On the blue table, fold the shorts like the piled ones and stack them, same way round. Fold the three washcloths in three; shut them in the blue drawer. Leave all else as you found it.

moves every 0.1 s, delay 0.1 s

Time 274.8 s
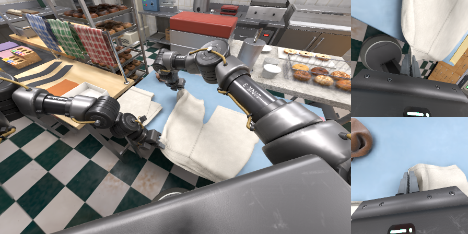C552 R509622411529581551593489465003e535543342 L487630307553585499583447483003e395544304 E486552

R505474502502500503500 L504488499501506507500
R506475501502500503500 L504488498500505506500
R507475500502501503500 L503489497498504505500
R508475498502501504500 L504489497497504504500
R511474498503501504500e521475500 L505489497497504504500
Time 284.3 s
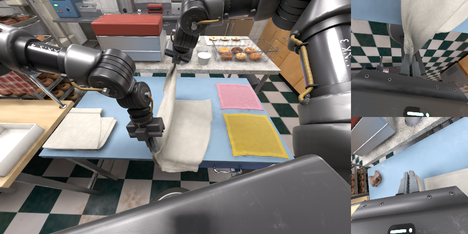C552 R496574399480573565595531495003e566506336 L481605293518592465598479495003e410517304 E486552

R466500498500495500500 L487500495500495500500 B500500475
R466500497500495500500 L487500495500495500500 B500500475
R467499497501495500500e476500499 L487500495499495500500 B500500475
R468499496501495500500e478500498 L487500494499495501500 B500500476
R468499495500495501500e478501498 L487500493500495501500 B500500477
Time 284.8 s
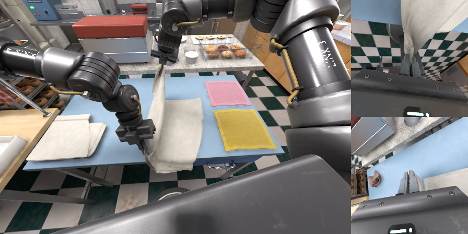C552 R479574397474573563595530504003e554507337 L474606290521592466598480504003e401518300 E486552

R468500494500495501500e478502498 L487500494500495500500 B500500478
R469500494500495500500 L487499494500495500500 B500500478
R471500495501495500500 L488499494500495500500 B500500478
R472499494500495500500 L489500494500496500500 B500500479
R473499494500495500500 L490500494500496500500e487498492 B500500480
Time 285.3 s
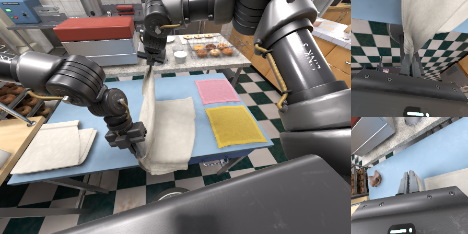C552 R465574395469573560595531511003e544509335 L468605288524592469597479512003e394518297 E486552

R474499493500496500500 L490500494500496500500 B500500481
R474500493501496501500 L490499494500496500500 B500500482
R475499493501496501500 L490500493499496500500 B500500483
R476499494500496501500 L491500494499496500500 B500500484
R478500493500496500500 L492500494500496500500 B500500485
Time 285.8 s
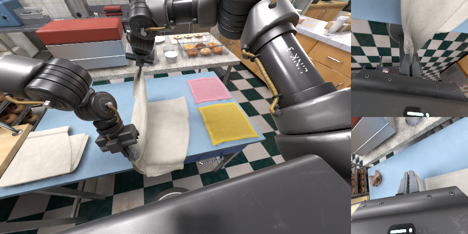C552 R453574392464573558593531518003e535510334 L464605285526592470596479519003e388518293 E486552

R480500493500497500500 L493500495500497500500 B500500486
R481499493500497500500 L493500495500497500500 B500500487
R482499494500497500500 L493500495500497501500 B500500488
R484500495501497500500 L494499495500497500500 B500500489
R485500495501497500500 L495499496500498500500 B500500490
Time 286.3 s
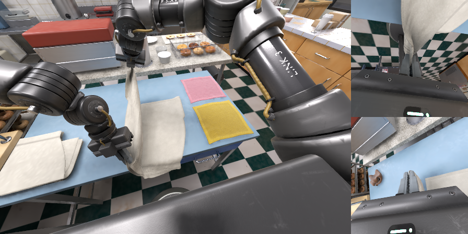C552 R444574389462573556592531523003e528512331 L460605282527592472595479524003e383519290 E486552

R487499495500498501500 L495500496500498500500 B500500492
R487499495500498501500 L495500496500498500500 B500500493
R489500495500498500500 L496500496500498500500 B500500494
R490500496 L497500497 B500500495
R493499497500499500500 L497500498500499500500
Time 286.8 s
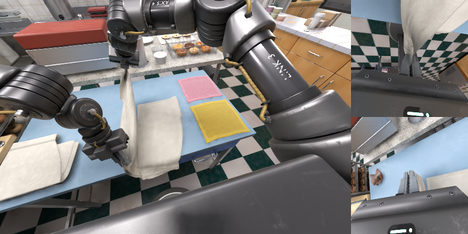C552 R438574386460573555591531526003e524513330 L458605281528592473594479527003e380519288 E486552

R494499497 L498499498 B500500499
R495499498 L498499498500499500500
R496500498500499500500
R497500499 L499500499
hold
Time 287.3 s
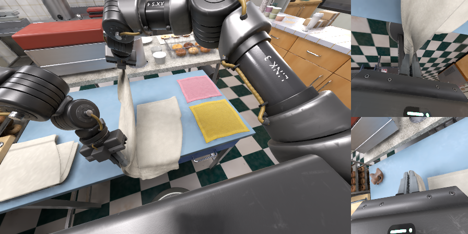C552 R436574385459573554591531528003e522513329 L457605280529592473594479528003e379519287 E486552

hold
hold
hold
hold
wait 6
R509503501500500501500 L505500501498500502500
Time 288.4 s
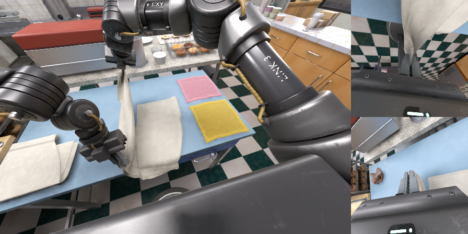C552 R435574385459573554591531528003e522513329 L457605280529592473594479528003e379519287 E486552

R518506503499500502500 L511500502497500503500
R525509505498499503500 L515500502496500504500
R527508507498499504500 L516500502496500505500
R525508506498499503500 L515500502495500505500
R523508505498500503500 L514500502496500504500
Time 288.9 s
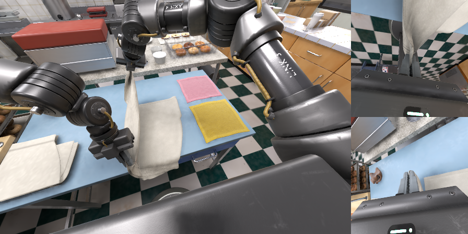C552 R445577388455573552589535528003e535514335 L463605281523592468595487529003e388518294 E486552

R522509504498499503500 L513500501496500504500
R523509504499499503500 L513500501496500504500
R524510505499499503500 L515500502496500505500
R524511505498500503500 L516501503496500505500
R523512505498500502500 L516502503496500504500
